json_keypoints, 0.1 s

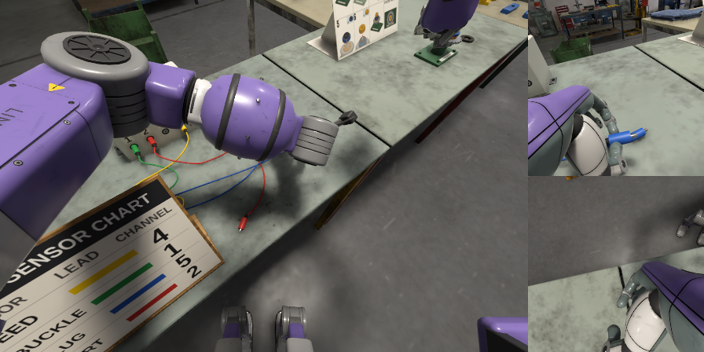R 598 -316 321, 80 -31 -51, -57 -13 -82, 16, tips 17 25 106, 17 68 108, 6 43 74, -10 40 66. L 513 -97 58, 24 -34 -91, -81 -58 0, 2, tips 17 -34 106, 21 -58 108, 6 -44 63, -10 -42 56. Base. Head 0 59. Camera 150 0 488, 51 0 -86, 0 -100 0
{"right": {"points": [501.9, -278.9, 381.9, 608.4, -313.5, 335.2, 588.2, -318.0, 306.2], "thumb": [17.1, 25.3, 106.3], "index": [17.4, 68.3, 107.6], "middle": [6.4, 43.5, 73.7], "ring": [-10.1, 40.5, 65.5]}, "left": {"points": [483.5, -55.5, 167.2, 504.1, -103.1, 58.4, 521.8, -90.4, 58.4], "thumb": [17.4, -34.0, 106.1], "index": [20.7, -57.8, 107.6], "middle": [6.5, -43.9, 62.6], "ring": [-9.9, -42.3, 55.9]}, "base": [0.0, 0.0, 0.000], "head": [0.001, 1.031]}

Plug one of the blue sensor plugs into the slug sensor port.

{"right": {"points": [501.7, -278.8, 381.9, 608.2, -313.3, 335.2, 588.0, -317.8, 306.0], "thumb": [17.0, 25.1, 106.3], "index": [17.4, 68.4, 107.5], "middle": [6.4, 43.5, 73.8], "ring": [-10.1, 40.7, 65.7]}, "left": {"points": [486.3, -12.9, 194.2, 513.1, -57.0, 85.4, 527.9, -43.4, 85.4], "thumb": [19.4, -47.0, 99.1], "index": [20.7, -44.8, 100.6], "middle": [6.5, -44.7, 61.9], "ring": [-9.9, -43.1, 55.3]}, "base": [0.1, 0.1, 0.000]}
